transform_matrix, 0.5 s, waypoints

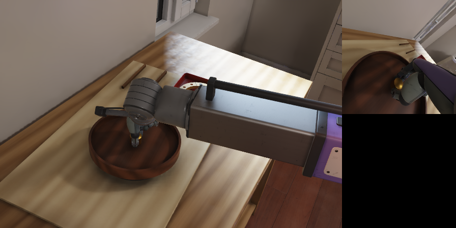R 756 -184 849, 1 1 -100, 21 -98 -1, 21, tips 16 28 122, 24 65 123, 6 65 123, -8 28 65, -17 31 57. Base. Camera 572 487 1484, 12 -77 -62, -97 -23 10
matrix: 0.977 0.213 0.007 0.756 0.213 -0.977 0.011 -0.184 0.010 -0.009 -1.000 0.849; gripper: 0.021; thumb: 0.016 0.028 0.122; index: 0.024 0.065 0.123; middle: 0.006 0.065 0.123; ring: -0.008 0.028 0.065; little: -0.017 0.031 0.057
base: 0.000 0.000 0.000

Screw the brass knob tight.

matrix: 0.939 -0.344 -0.001 0.757 -0.344 -0.939 0.000 -0.183 -0.001 0.000 -1.000 0.850; gripper: 0.023; thumb: 0.016 0.027 0.122; middle: 0.006 0.066 0.123; little: -0.017 0.031 0.058
